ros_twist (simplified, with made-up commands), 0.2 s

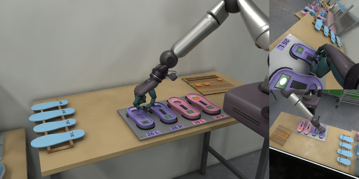R 411 338 50, 0 -1 -100, 7 100 -1, 4, tips 18 33 107, 19 59 109, 7 44 65, -10 42 58, -22 41 52. Base. Camera -457 739 555, 85 -35 -40, -38 -92 -1

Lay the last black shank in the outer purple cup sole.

twist: {linear: {x: -0.018, y: 0.054, z: -0.047}, angular: {x: -0.01, y: 0.00, z: 0.18}}
gripper: {position: 0.000}
thumb: {thumb_x: 0.000, thumb_y: 0.000, thumb_z: 0.000}
index: {index_x: 0.000, index_y: 0.000, index_z: 0.000}
middle: {middle_x: 0.000, middle_y: 0.000, middle_z: 0.000}
ring: {ring_x: 0.000, ring_y: 0.000, ring_z: 0.000}
little: {little_x: 0.000, little_y: 0.000, little_z: 0.000}
cmd_vel: {linear: {x: 0.000, y: 0.000}, angular: {z: 0.00}}
